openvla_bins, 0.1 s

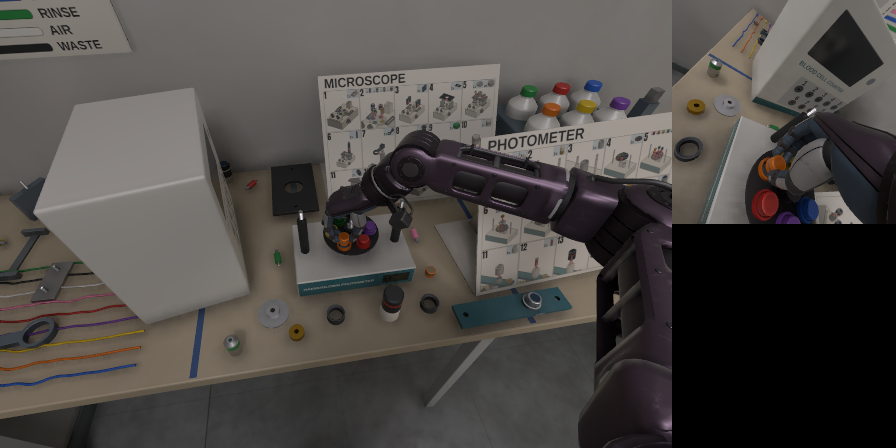R 15 21 577, 1 67 74, -97 -17 16, 13, tips 12 26 105, 20 52 105, 6 51 105, -8 36 47, -18 35 42. Base. Head -12 48. Camera 564, 0 -67 -74

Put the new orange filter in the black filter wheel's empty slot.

128 128 128 128 128 128 0 129 129 127 128 128 128 128 128 128 128 128 128 128 128 128 128 128 128 128 128
